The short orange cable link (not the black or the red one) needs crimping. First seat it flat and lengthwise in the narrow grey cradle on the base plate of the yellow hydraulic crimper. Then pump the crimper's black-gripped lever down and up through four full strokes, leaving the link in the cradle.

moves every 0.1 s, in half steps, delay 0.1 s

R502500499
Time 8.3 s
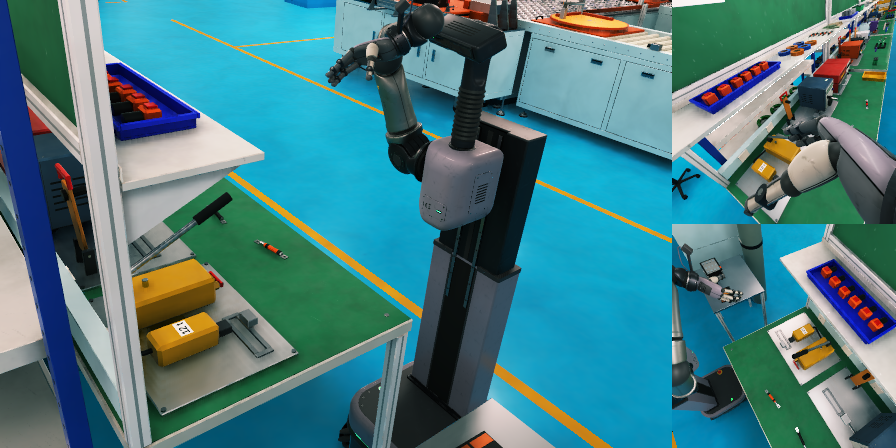C529 R515580556459555427422519559081t513490603i518589604m503590605r489590602e539588638

hold
Ri501500500r500491501
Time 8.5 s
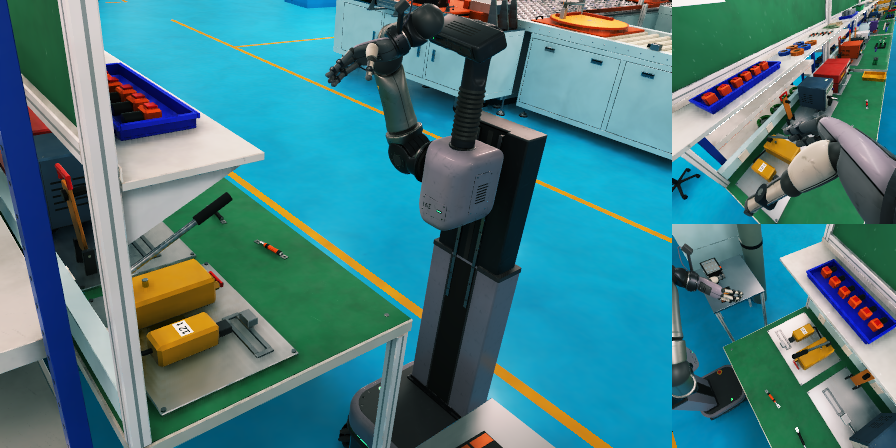C529 R515580556459555427422519559081t513490603i518589604m503590605r489590602e540588638

Rm501500500r500464495
Ri502500500m502500500r502447473
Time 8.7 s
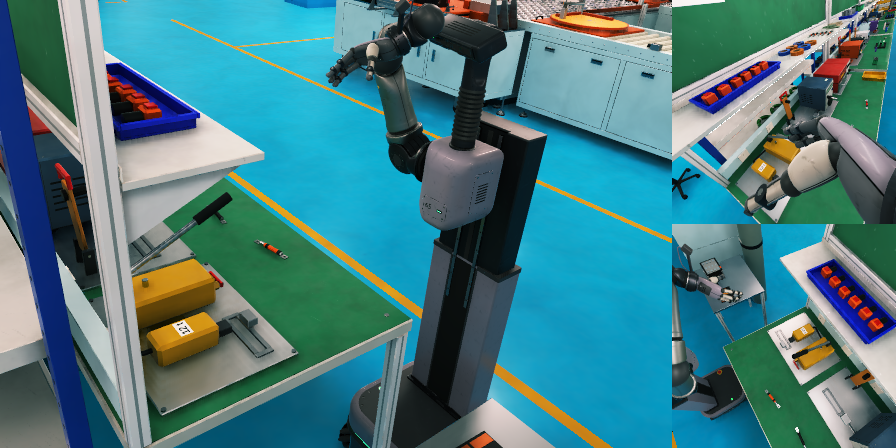C529 R516580556459555427422519559081t513490603i518589604m503590605r489584603e540588638

Rr502458456
hold
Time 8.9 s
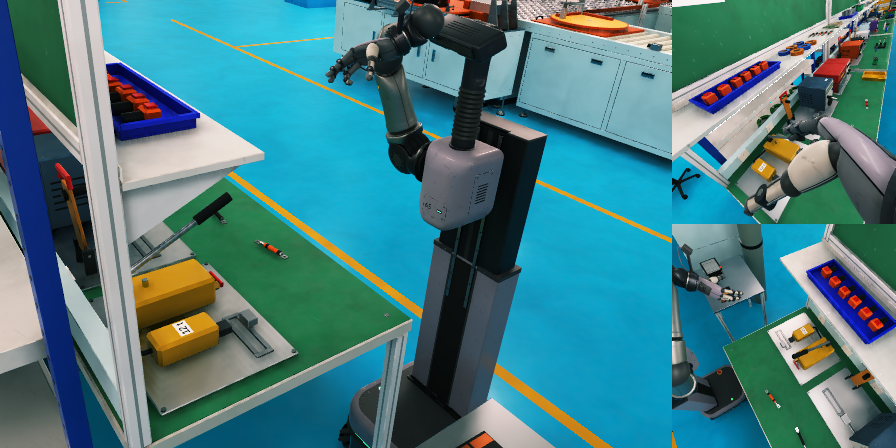C529 R515580556459555427422519559081t513490603i519589604m505590605r490542587e540588638

Rr501496482
Rr500499494
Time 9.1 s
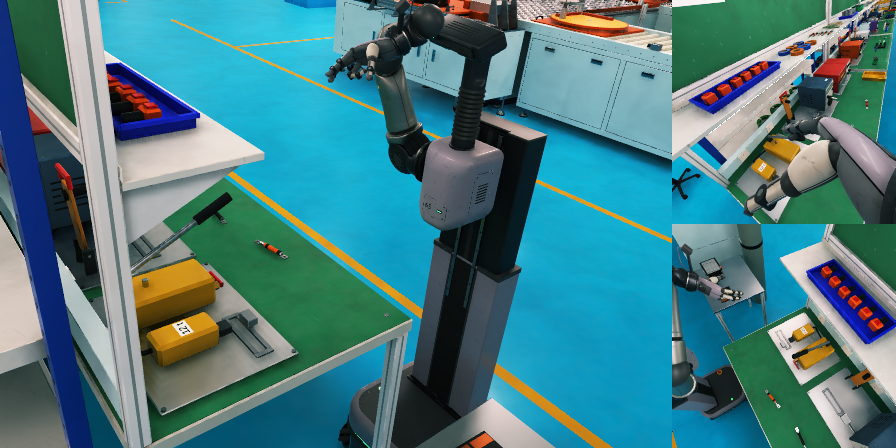C529 R516580556459555427422519559081t513490603i520589604m505590605r491534561e540588638

Rt500501500i500499500m500499500r500500495
R494510501503496501500
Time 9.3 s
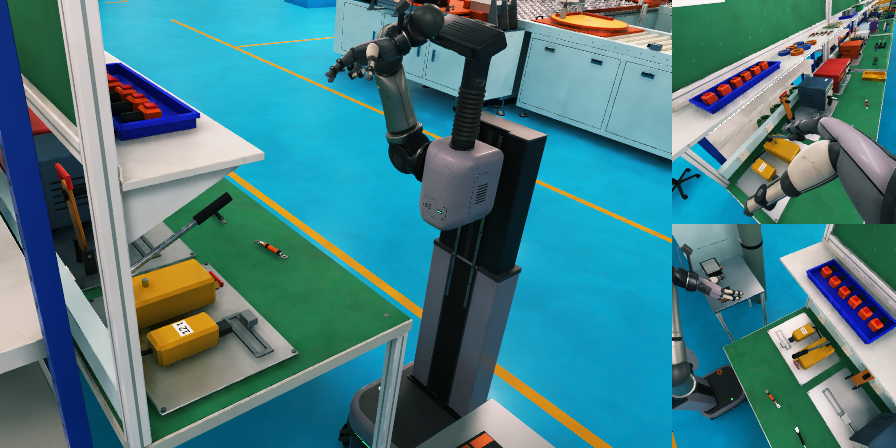C529 R515580556459555427422519559081t513489603i520589604m505590605r492533558e540588638

R486526508508492502500t500503501i500498501r500501498
R472552519515484505500i500498501m500497500
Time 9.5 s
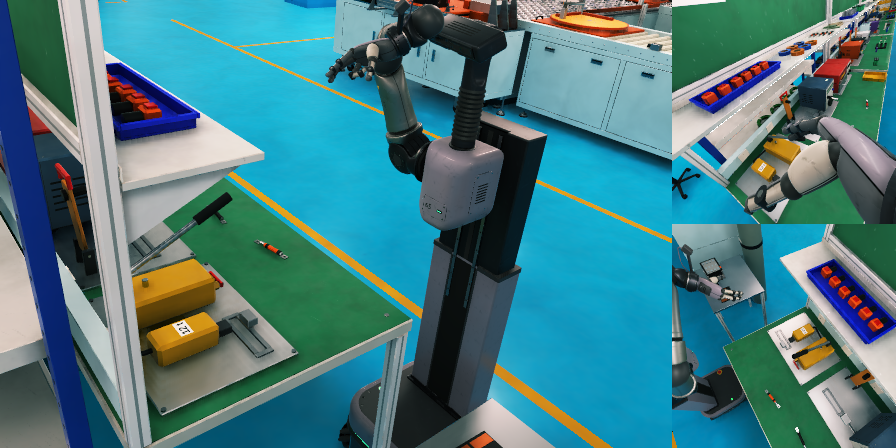C529 R515581556459555427421519559081t513491603i520588604m505589605r491533555e539588638

R458578531522478506500t500503501i500497501m500499500
R448598542527472507500t500504500i500496500m500495500
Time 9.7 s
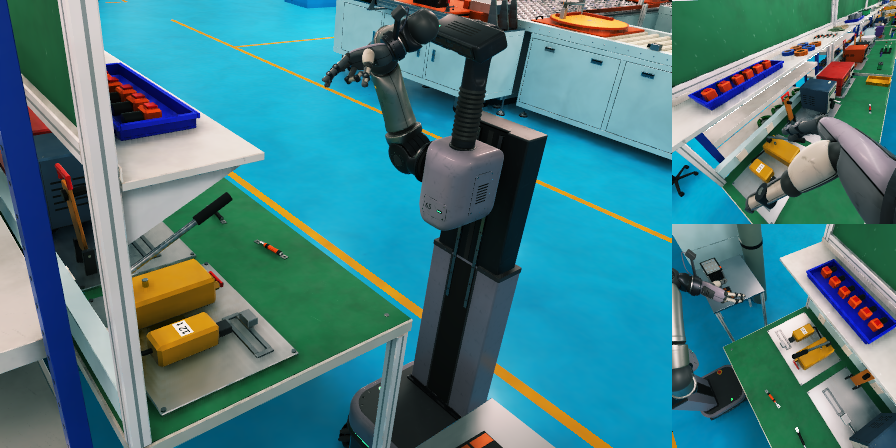C529 R513585558461557428418515556081t513492604i520587605m505587605r491534555e537589641

R444610546530468508500t500508502i500498501m500497501e415558572
R443616549533466509500t500519502i500493502m500491501r500500498e415568572
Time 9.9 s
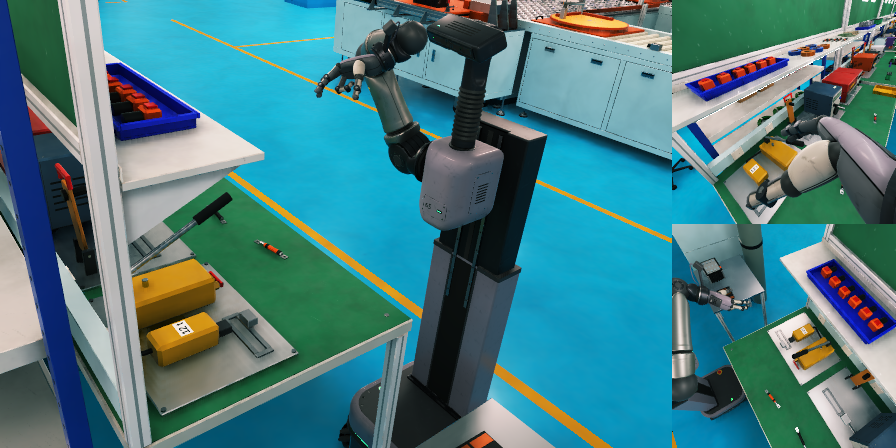C529 R509593561465562429414510550077t513495605i520583606m505585605r491534555e532591647

R446618550533466509500t500502500i500498500m500499500r500500501
R447618551534466511500t500509501i500494501m500495500r500500499
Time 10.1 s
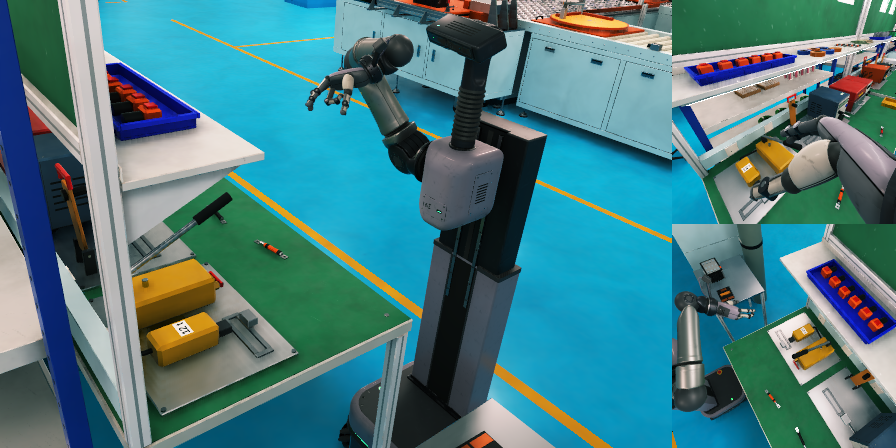C529 R504602565470567432410503543064t513505606i520581607m505581606r491534554e525597653

R449618552534466511500t500493498i500503498m500498499r500500501
R452618553535466510500t500497498i500498498m500496499
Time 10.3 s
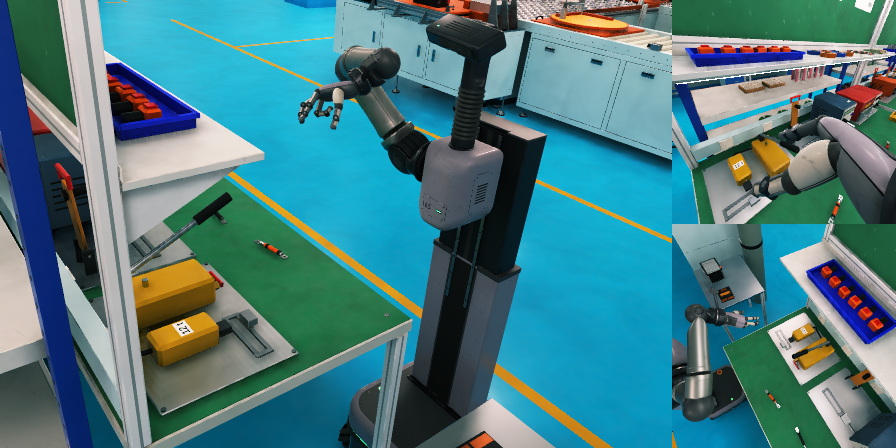C529 R500612570475572436406497534061t513505606i519576608m505580606r491534555e520602659

R453618555534464508500m500496499
R456618555534464508500t500501499i500497498m500495500
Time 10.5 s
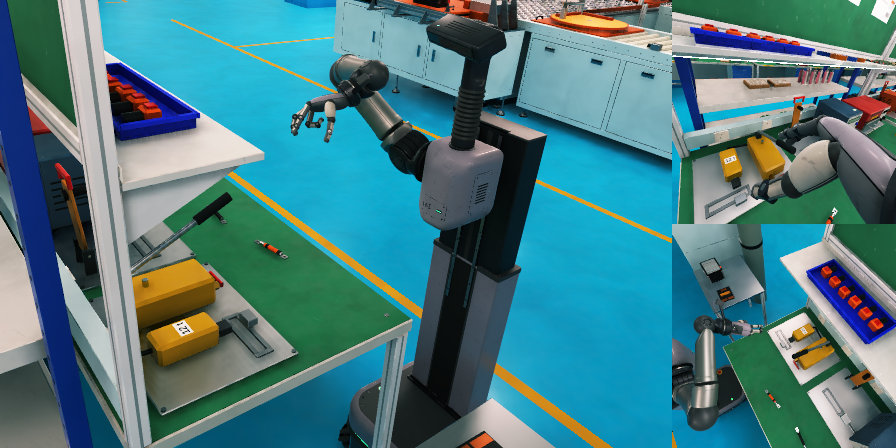C529 R496622574478577441403492525063t513502605i519577607m505578605r491534555e516608665

R457618557533466509500t500505500i500503499m500497500
R459618558533466509500t501519499i500497500m500491499r500500498
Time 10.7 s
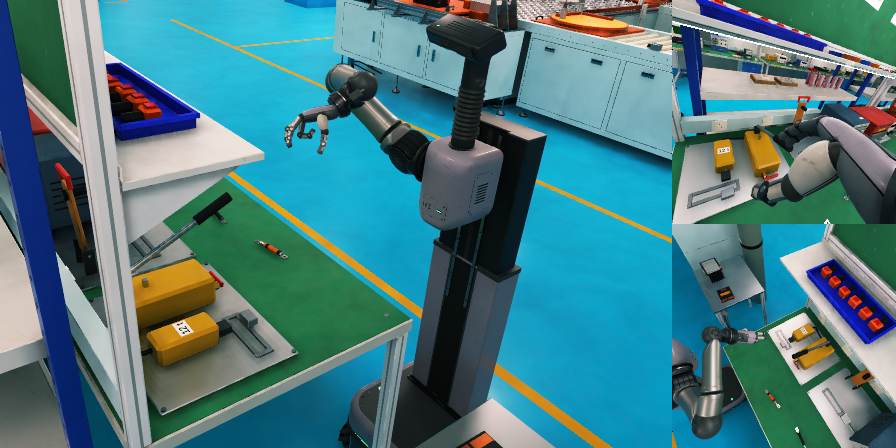C529 R492631579482582446402488514060t513502604i519575606m505575605r491534555e513615671

R460618560533466509500t500504500m500497500r500499500
R461618561534466511500t499500500r500500501
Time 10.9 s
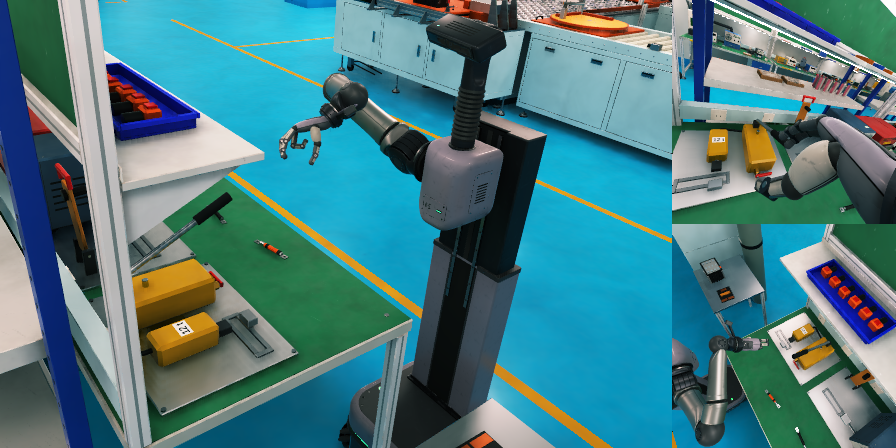C529 R489641584485586452401485504048t513512604i519575606m505570604r491534554e512623676

R464620562534466511500t499498501i500501500m500500501r500500501
R468618565534466511500t500499500i501497499
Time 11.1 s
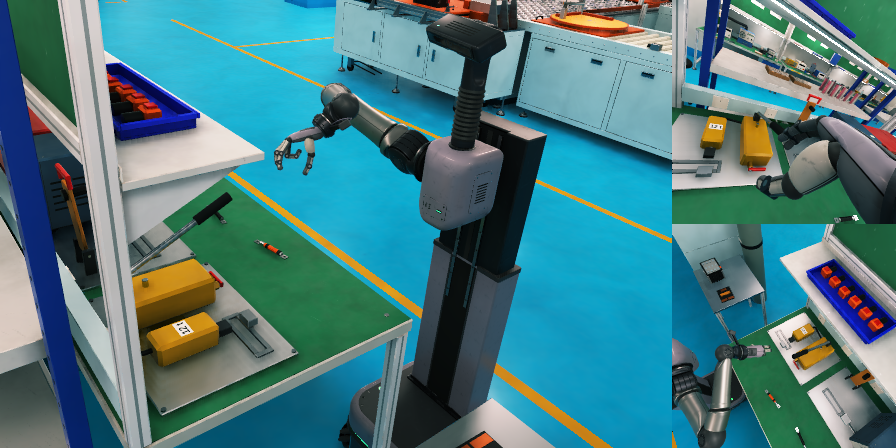C529 R486650589487590459402482493050t513509604i519573606m505571605r491534555e511631682

R469620566533466509500i501501500
R471618565533466509500t500501500i500496500m500498500
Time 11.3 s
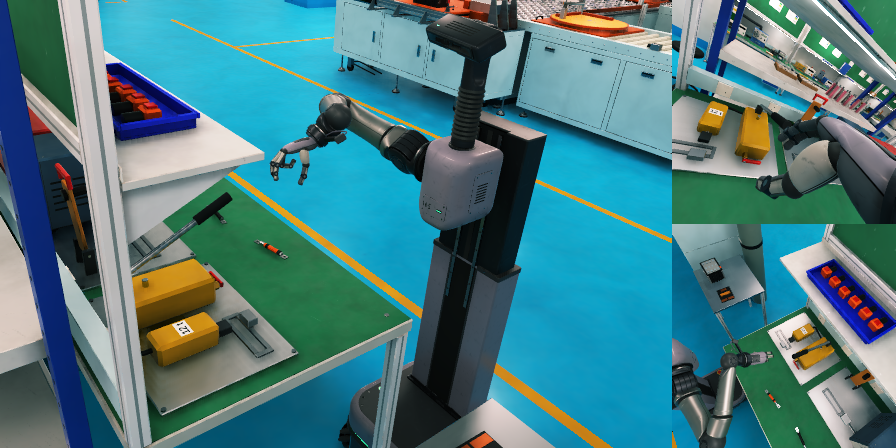C529 R483660595488593466404481482049t512510605i520572605m505570605r491534556e512640687

R472618567533466509500t500505500i500498500m500497500
R474618568534466511500t501516498i499492499m500492498r500500498
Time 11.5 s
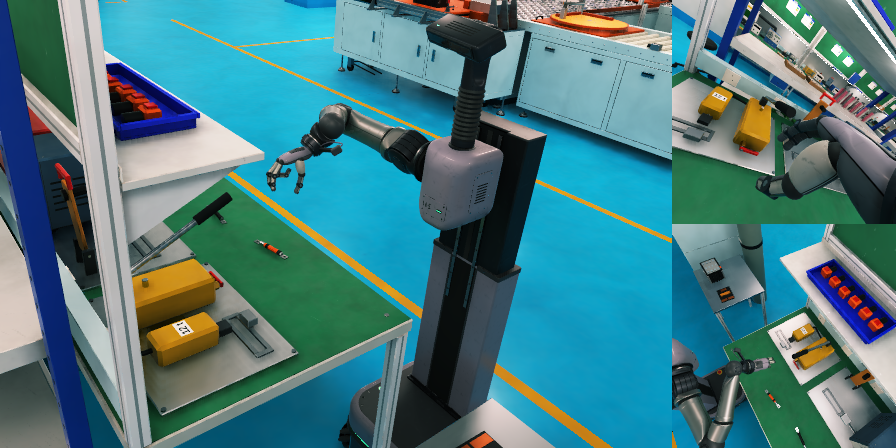C529 R480669600488596473406481471047t513510605i520571606m505569605r491534556e515649691

R476618571534466511500t500502500i500499500m500498500r501500500
R478618570534466511500t501510498i500493500m500494499r500500499
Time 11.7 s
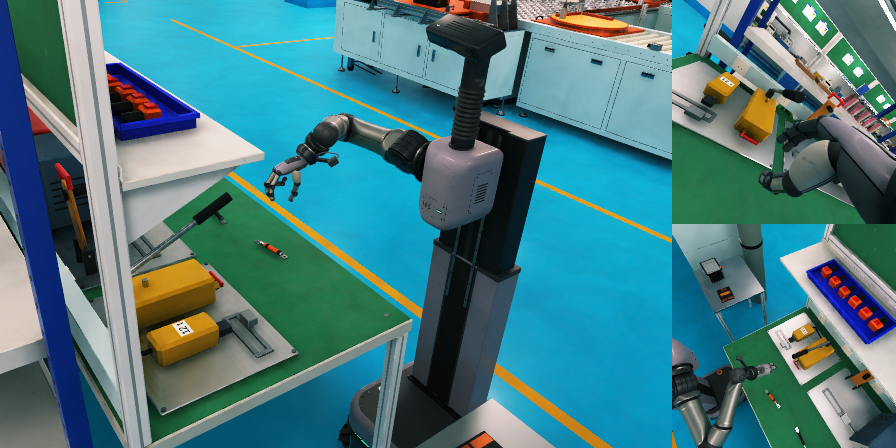C529 R478679606488597480410481461035t513518604i520567605m505564604r492534555e519658695

R479616572533466509500t500495501i500498501m500501501r500500501e571564535
R479618572533466509500i500498500
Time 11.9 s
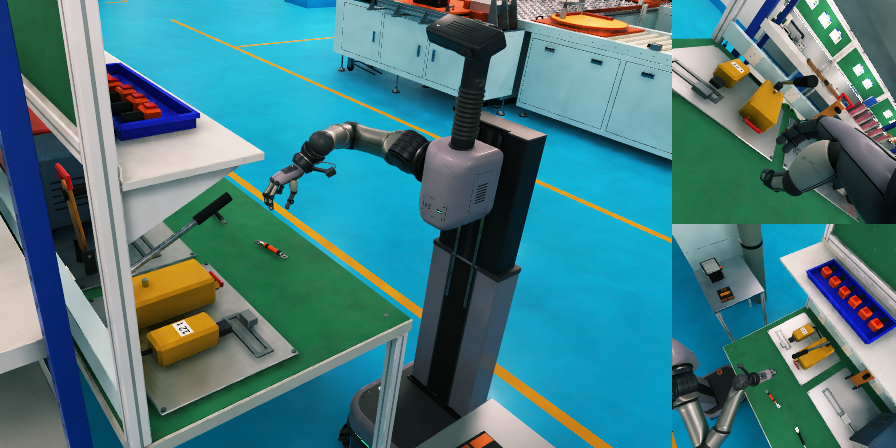C529 R476688612487598488415483451031t513520604i520565605m505563605r492534555e524665698

R478618575534466511500t499495501i500499500m500501501
R479616572532468512500i500499500
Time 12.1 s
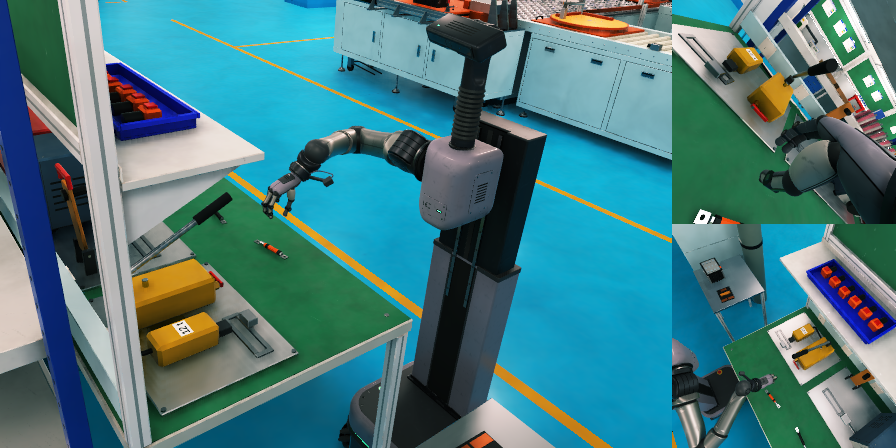C529 R474698618486599495420486442036t513516605i520564606m505565605r492534555e530669700

R480610569531468510500m500499500
R484596560527472507500
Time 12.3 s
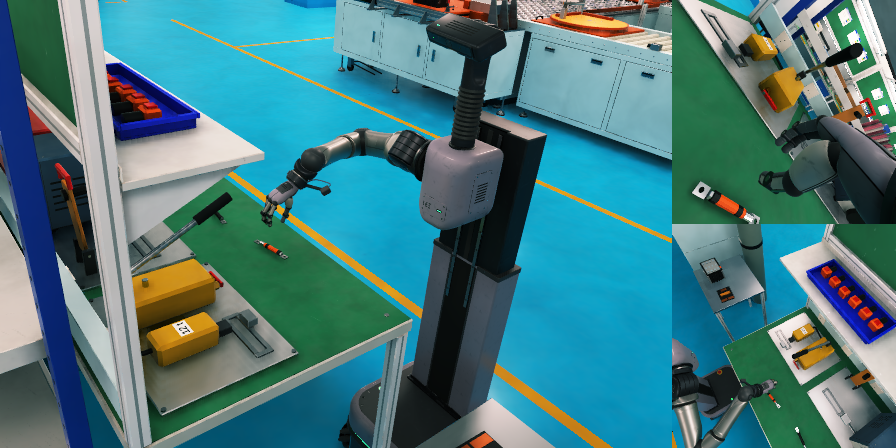C529 R473707624483598502426488434036t513515605i520563606m505564606r492534555e534672702

R487576546522478506500e516486512
R492550530515486505500e507484508
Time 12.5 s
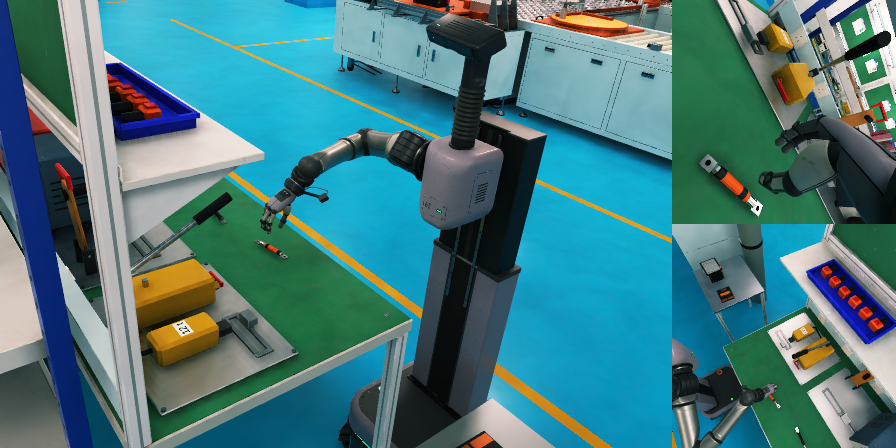C529 R471715629480598508432492427036t512515605i520563606m505564605r492534555e537672704

Re500484504
hold
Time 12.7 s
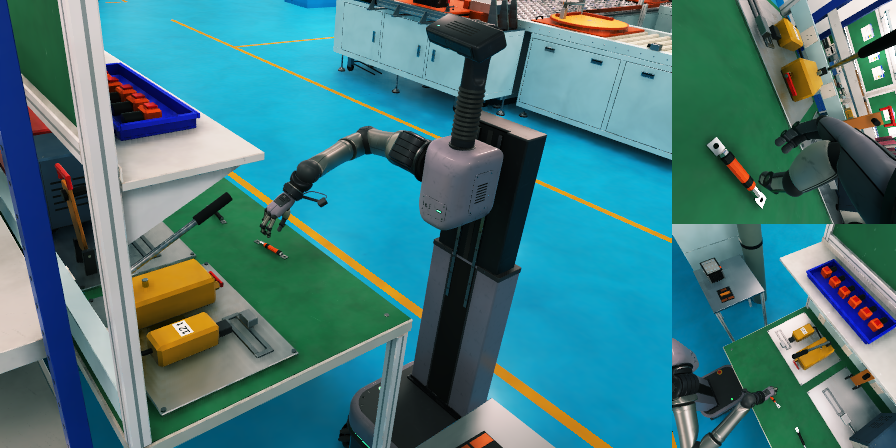C529 R470719632479597511434494425036t512515605i520563606m505564605r492534555e538671705

hold
hold
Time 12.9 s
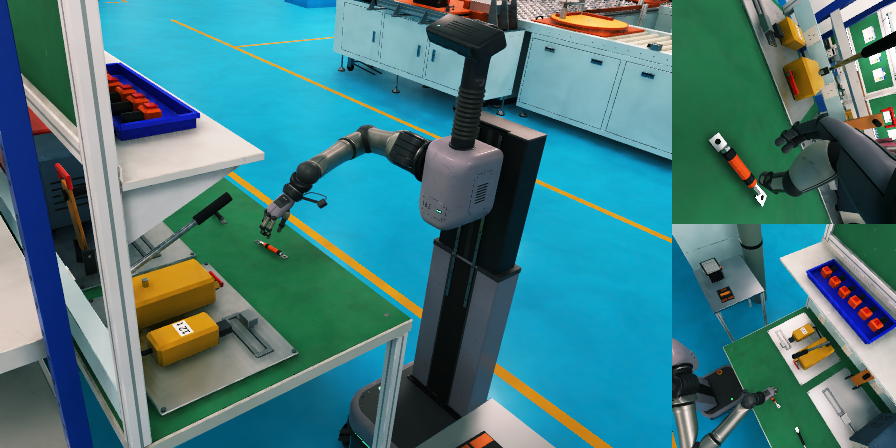C529 R470719632478597512435494424036t512515605i520563606m505564605r492534555e538670705

hold
R502500499
hold
R501514502
R500534504t500501500i500499500m500499500e493486500
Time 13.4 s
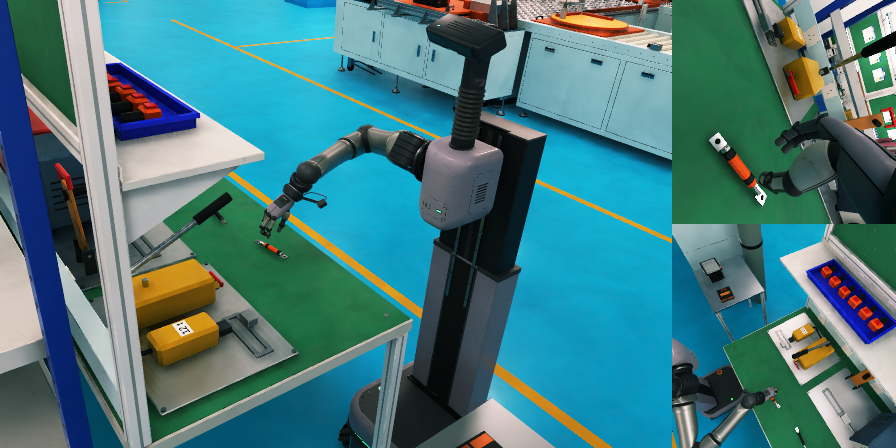C529 R470719632478597512435494424036t512515605i520563606m505564605r492534555e538670705

R499552510e488478500
R499562510501502497500i500498500m500499500e479474496
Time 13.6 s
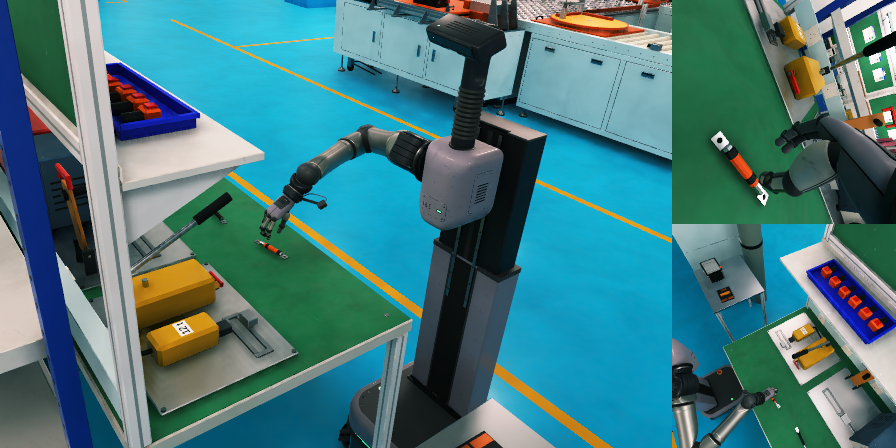C529 R470721633478597512435495424036t512515605i520563606m505564605r492534555e538669705

R498562508t500506500i500494500m500495500e478480494
R496558505i500494500m500495500
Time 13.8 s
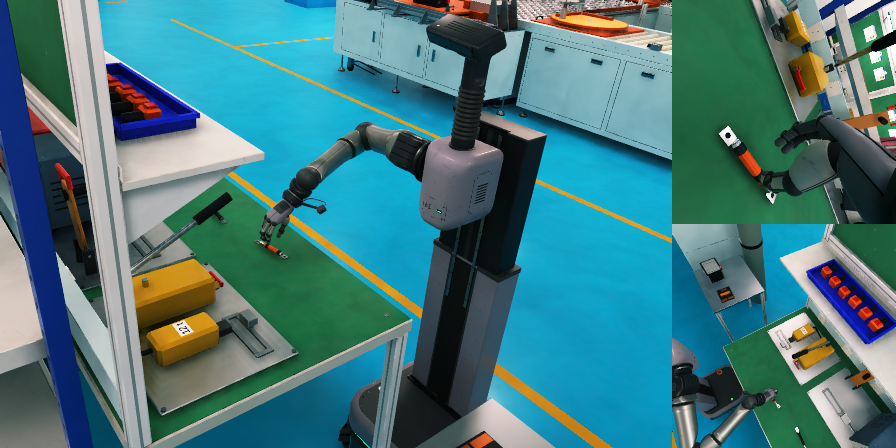C529 R470726634478597512435495424034t513516605i520562606m505563605r492534555e537667705

R497544502500500500500t500506500i500494500m500495500
Rt500505500i500494500m500495500
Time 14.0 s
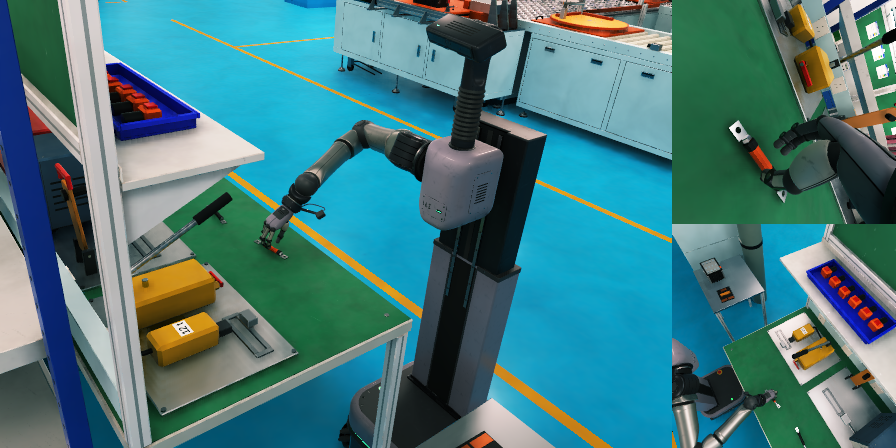C529 R470731634479597512434495425027t513520605i520558606m505559605r492534555e535666704

R500510500t500505500i500494500m500495500
Rt500505500i500494500m500494500
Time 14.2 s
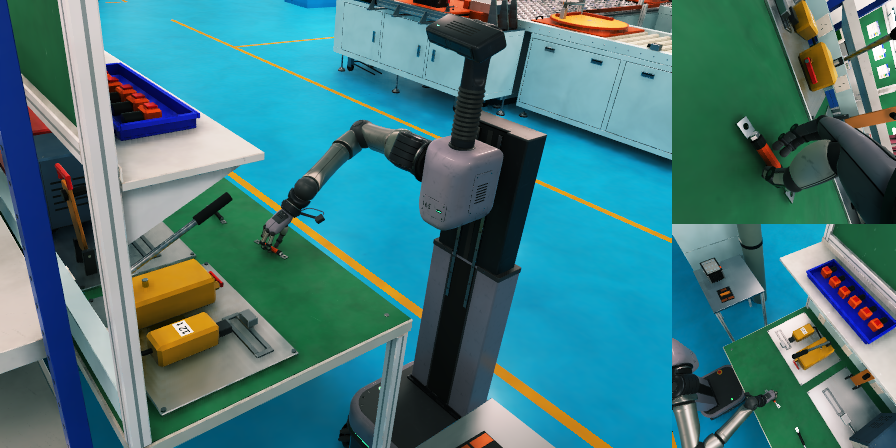C529 R469734635479597512434495425021t513522605i520555606m505557606r492534555e534666704

Rt500505500i500493500m500494500
Rt500502500i500497500m500494500
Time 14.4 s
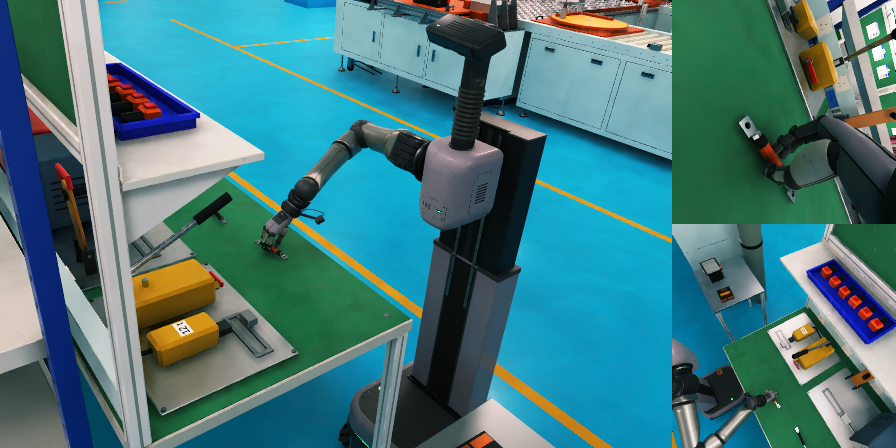C529 R469734635479597512434495425015t513525605i520551606m505553606r492534555e534666704

Rt500500499i500499499
Rt500507498i499495498m500498499
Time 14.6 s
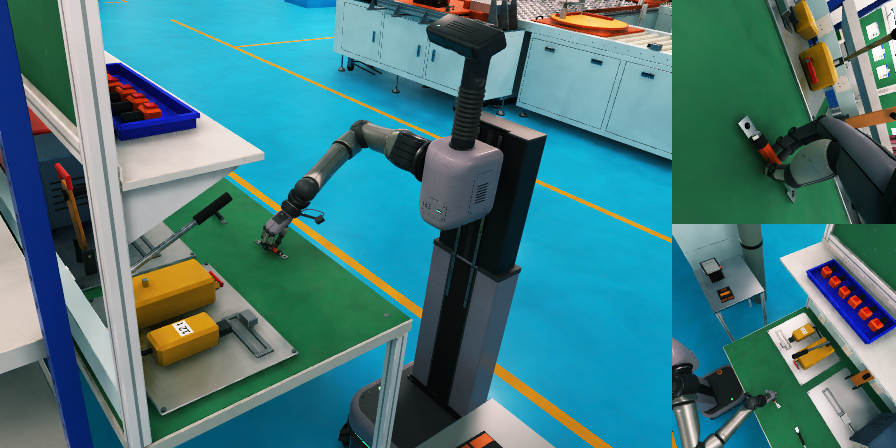C529 R469734635479597512434495425012t513525605i520550607m505550606r492534555e534666704

Rt501513497i499494498m500497498r500500498
Rt501516496i499493498m500496497
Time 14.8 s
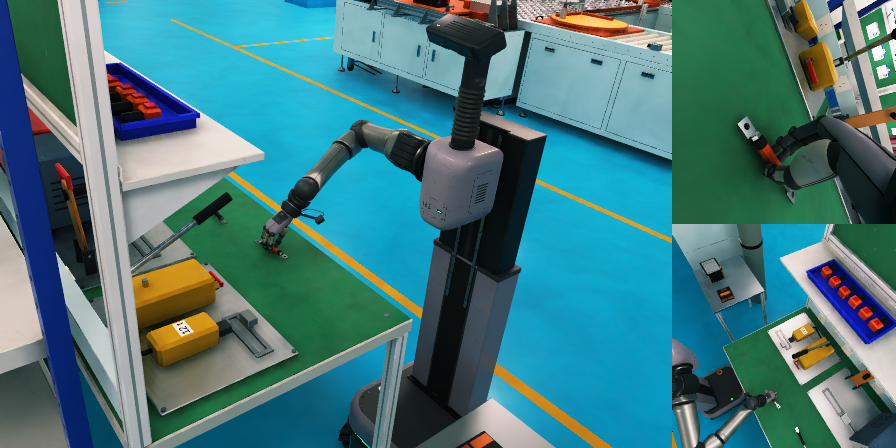C529 R469734635479597512434495425012t513525605i520549606m505549606r492534555e534666704

R501500497i499493498r500500497
Rm500495497
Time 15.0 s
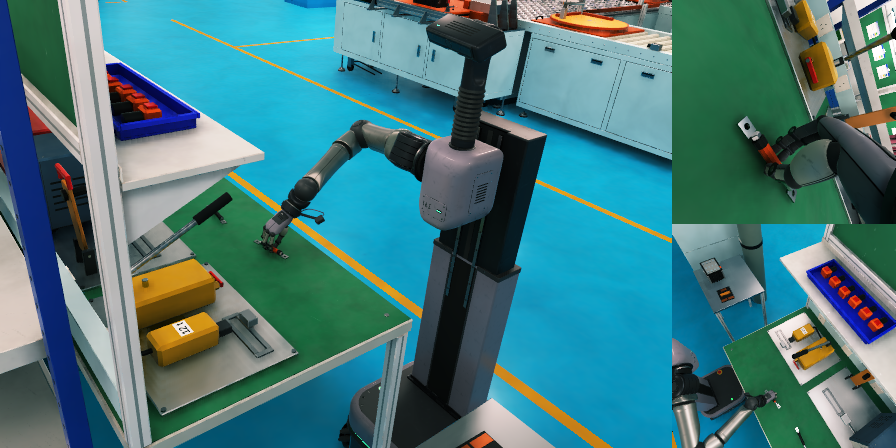C529 R469734635479597512434495425011t512527605i520549606m505550606r492534554e534666704

Rt502513496r500500498
R500486496i498492497r500500498
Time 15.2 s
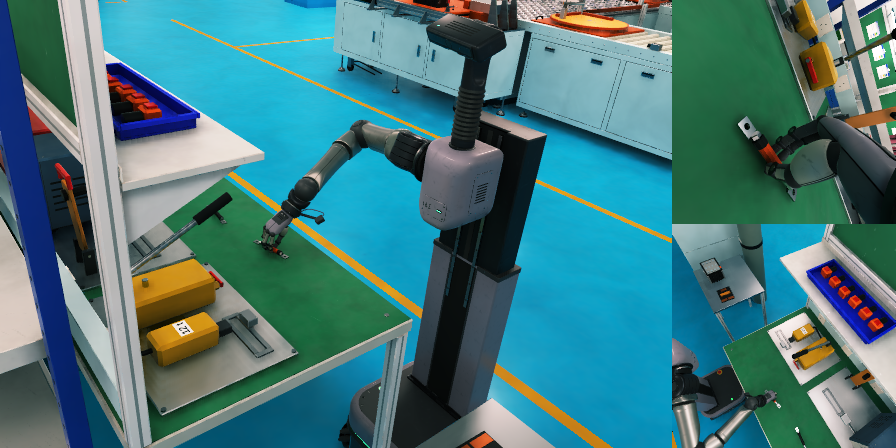C529 R469734635479597512434495425010t512527605i520549606m505550605r492534552e534666704

R500466493
R500438484r500500498
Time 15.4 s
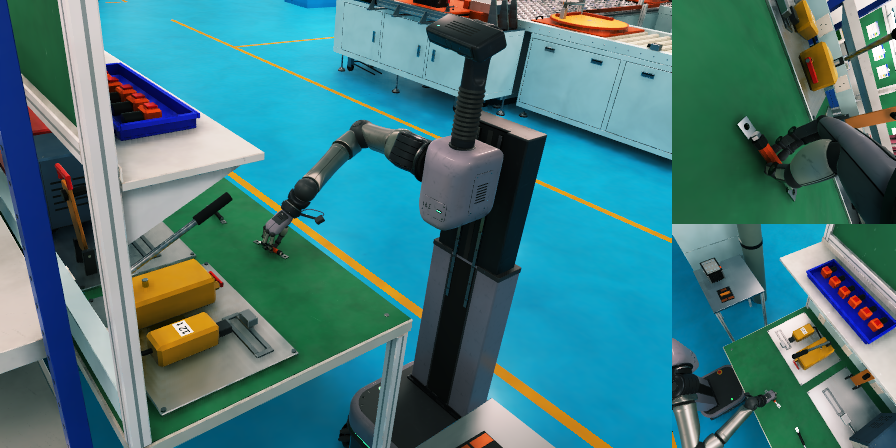C529 R469734635479597512434495425010t512527605i520549606m506550605r492534551e534666704

R500414472500502500500
R499404450500504500500r500500498
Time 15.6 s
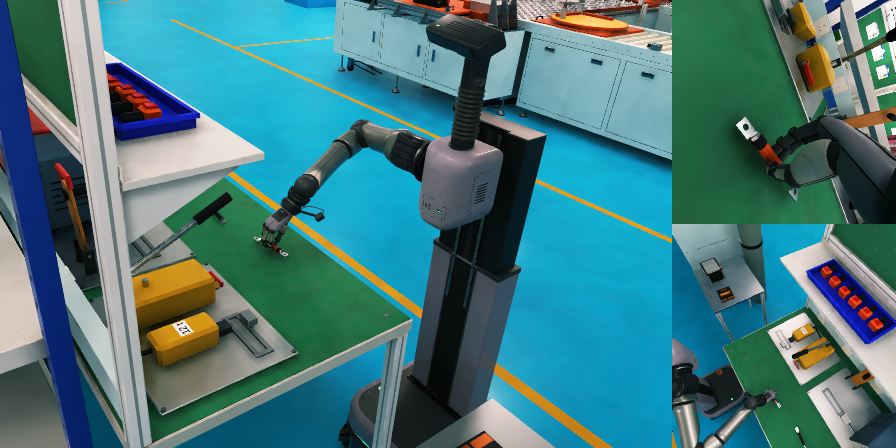C529 R469730634479597512434495425010t512527605i520549606m506550605r492534550e534665704

R500408424498504501500
R499426397498506501500
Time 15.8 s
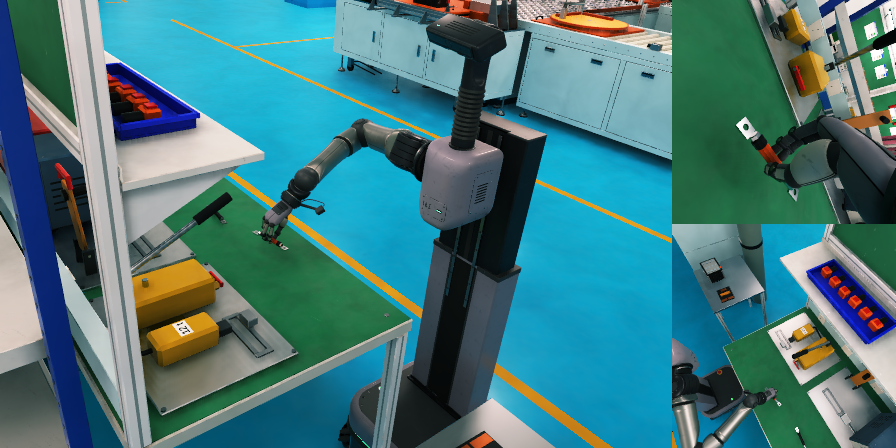C529 R469723631479597512434495425010t512527605i520549606m506550605r492534549e534664704

R497450375499508503500r500501499
R497472359499508503500
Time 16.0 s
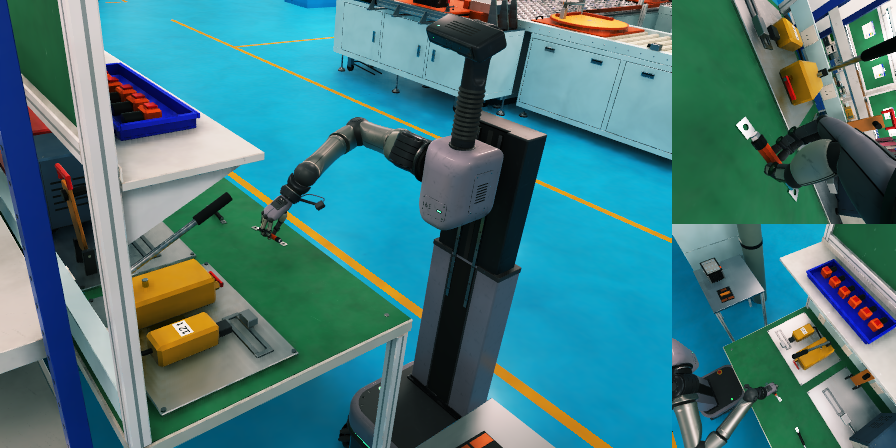C529 R469716624479597512433495426010t512527605i520549606m506550605r492534549e528662701

R496484352499508503500
R497490350498508501500
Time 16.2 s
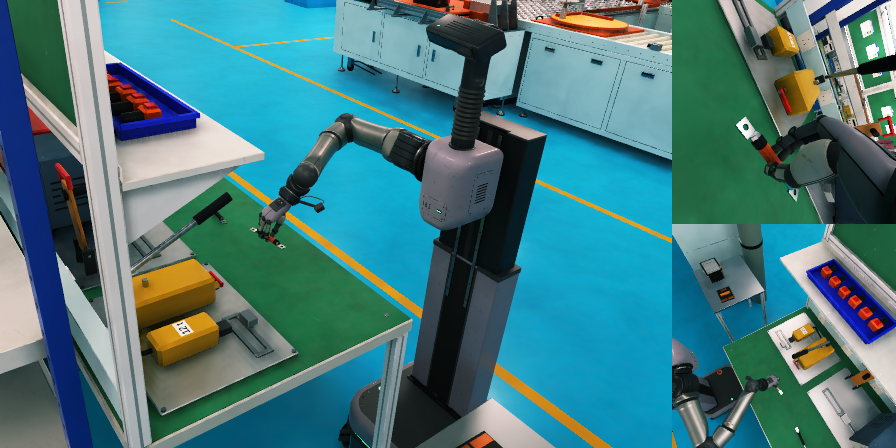C529 R468714614479597513431494428010t512527605i520549606m506550605r492535548e518657694

R497494350498508501500r500501499
R498496347498508501500
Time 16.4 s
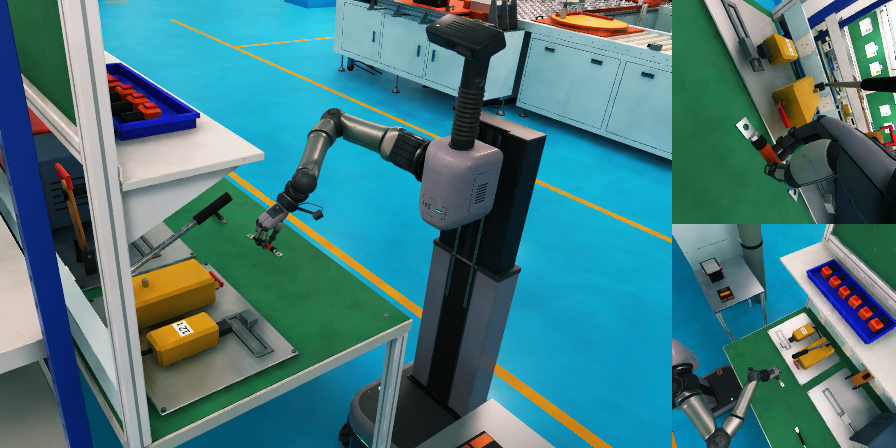C529 R468713602479597513429494429010t512527605i520549606m506550605r492535548e509650684

R498498347498508501500
R499500346498508501500e456476339
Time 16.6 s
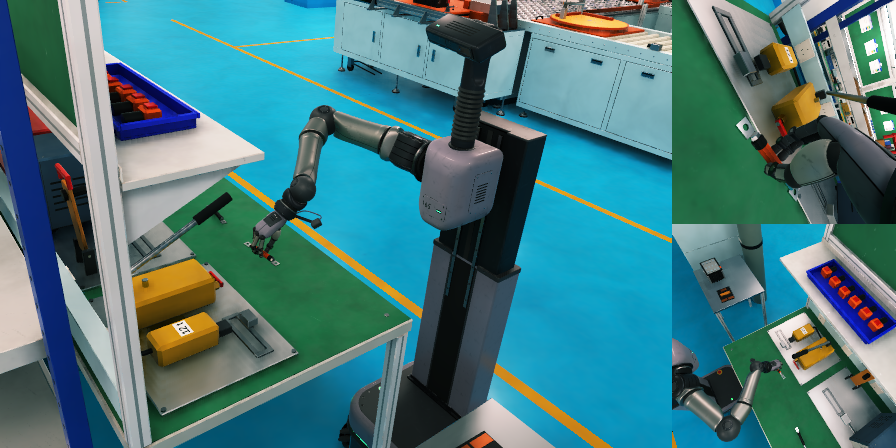C529 R467713590479597513428494431010t512527605i520549606m506550605r492536547e501645672

R502500347498508501500e471488341
R502502347497510502500e485502341
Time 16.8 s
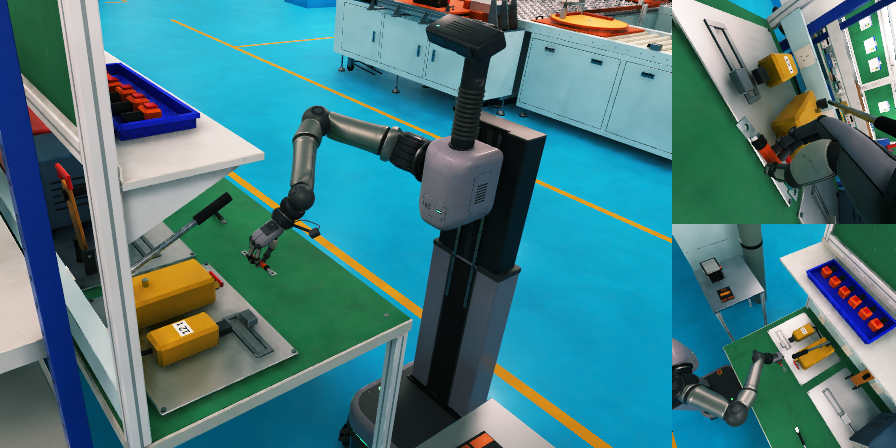C529 R467713578479597514426494433010t512527605i520549606m506550605r492536547e497642658

R500502348497510502500e498506344
R500508352497508502500e509516352
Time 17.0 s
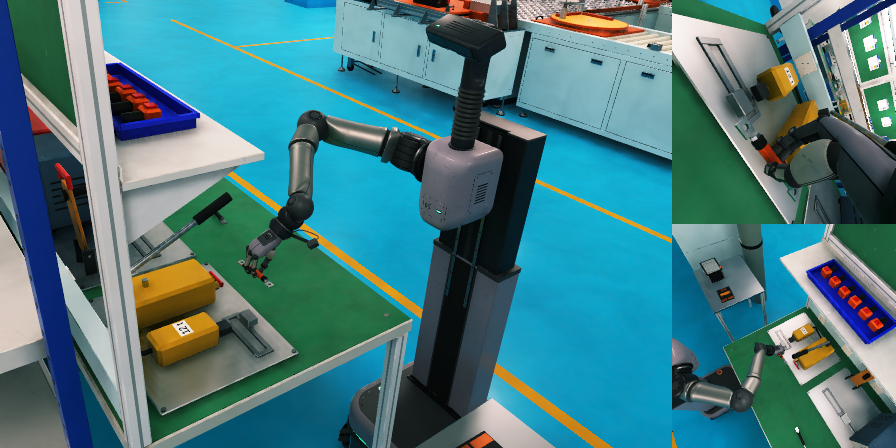C529 R466713567479597514424493435010t512527605i520549606m506550605r492536547e495642646

R501514361498508501500e520526357
R501524377498506501500e525536375
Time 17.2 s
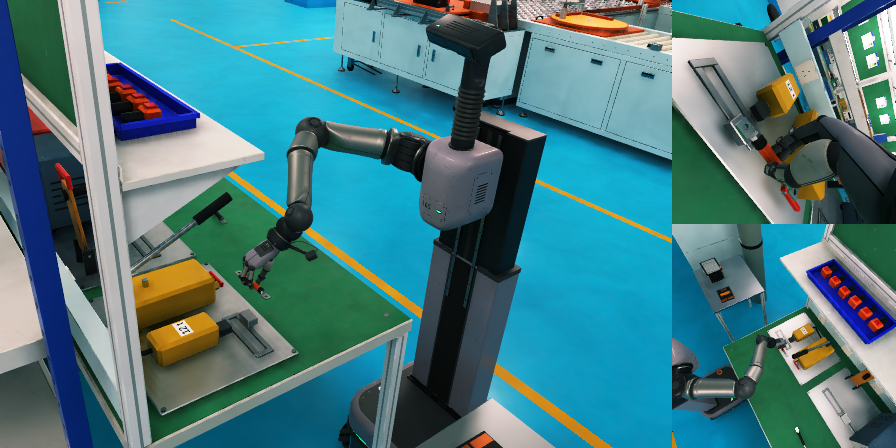C529 R466714555479597514423493437010t512527605i520549606m506550605r492536547e496643633

R502534395
R502540418498502501500
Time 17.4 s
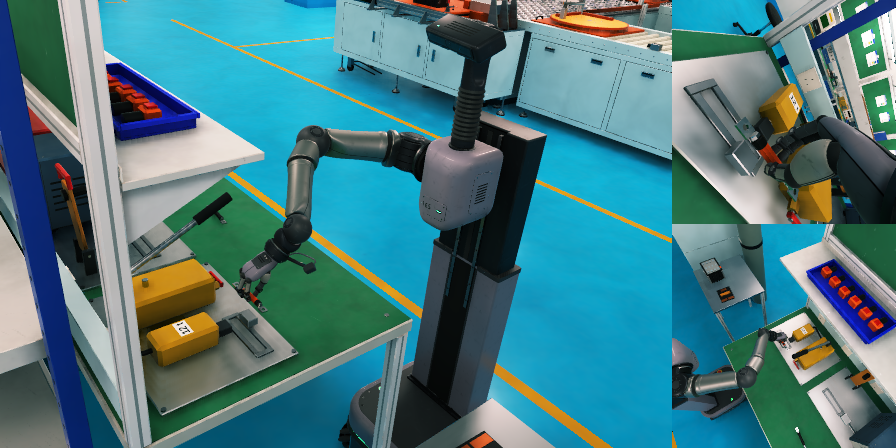C529 R466715544480597514421493439010t512527605i520549606m506550605r492536547e497645623

R502542439
R502532460
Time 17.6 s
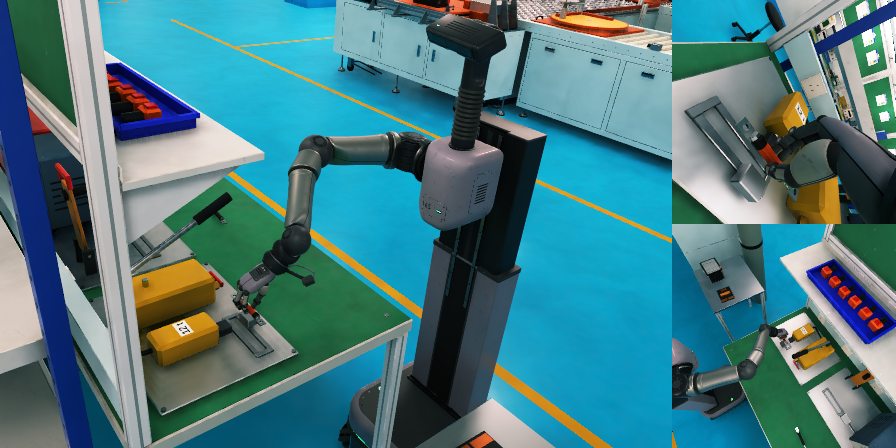C529 R466718537480597514421492439010t512527605i520549606m506550605r492536547e500649615

R501518478
hold
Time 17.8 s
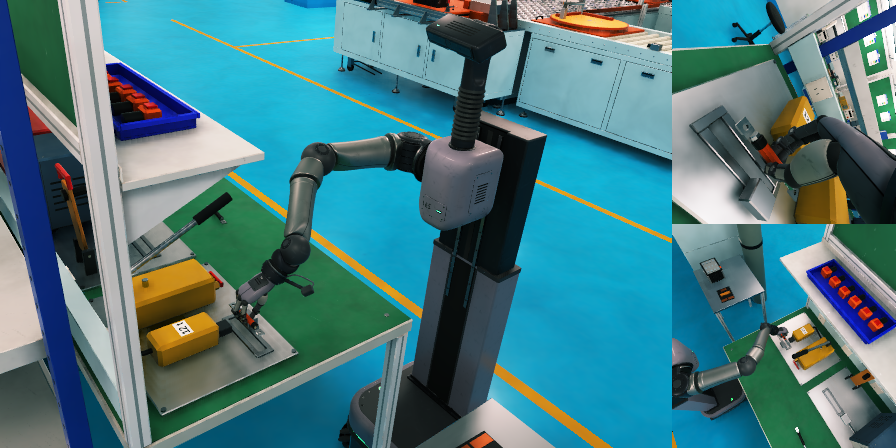C529 R466722533480597514421492440010t512527605i520549606m506550605r492536547e501651611

Rt503514495m499495498r500501500
hold
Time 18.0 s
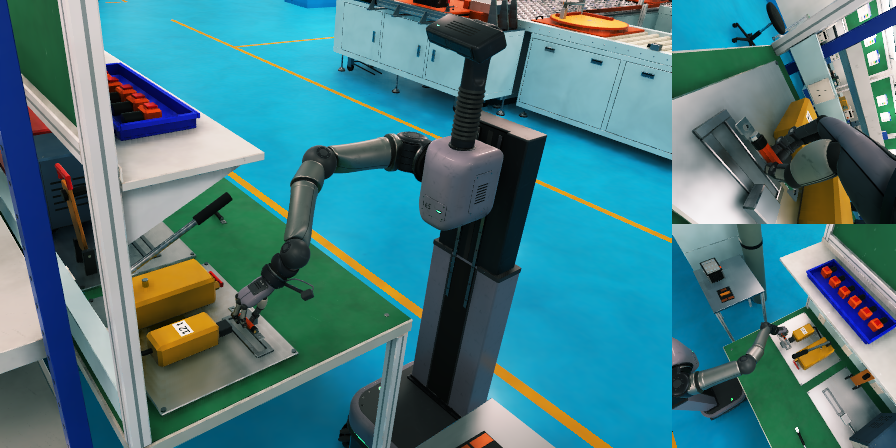C529 R465723531480597514421492439010t512527605i520549606m506550605r492536547e502652609

hold
hold
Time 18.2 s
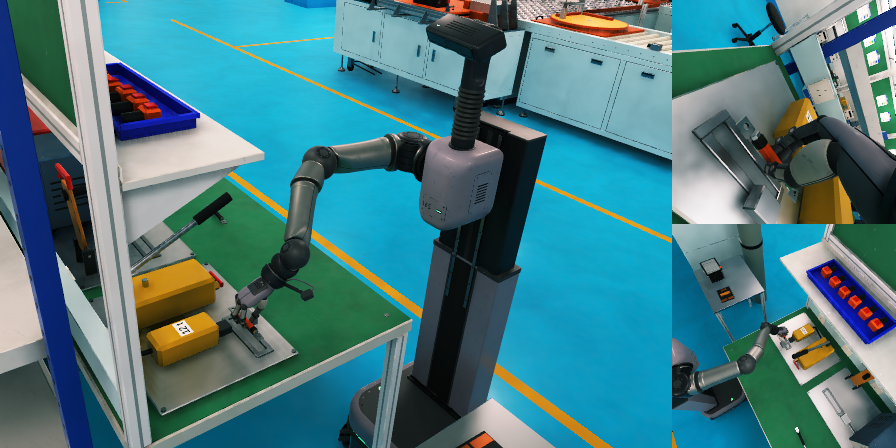C529 R465723532480597514421492439010t513527605i520549606m505550605r492536547e502652609

hold
hold
R503496501
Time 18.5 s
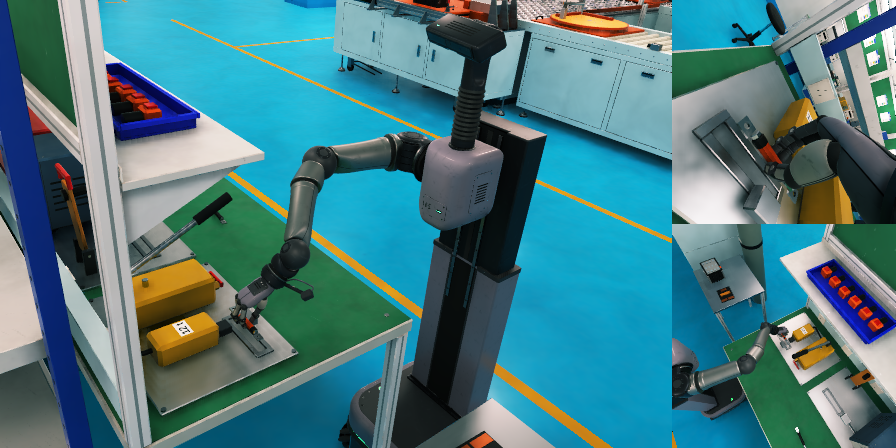C529 R465723532480597514421492439010t513527605i520549606m505550605r492537547e502652609

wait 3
R506512503497498499500
R507526505496496498500
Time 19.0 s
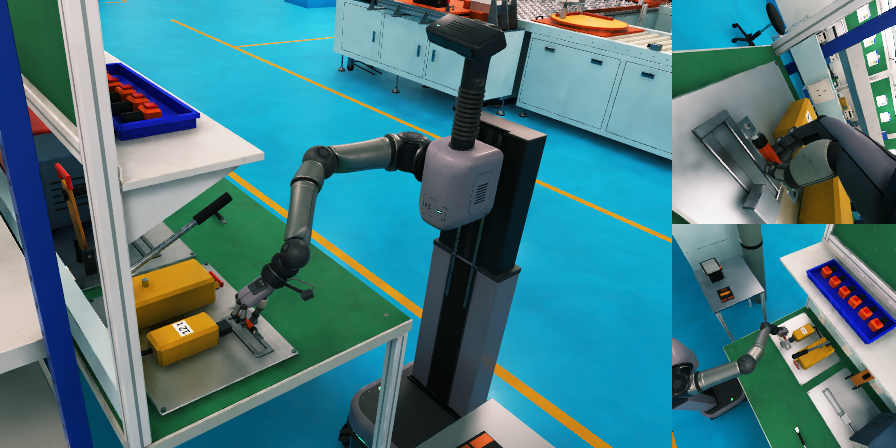C529 R465723532480597514421492439010t513527605i520549606m505550605r492537547e502652610

R507536505496496498500
R505536504
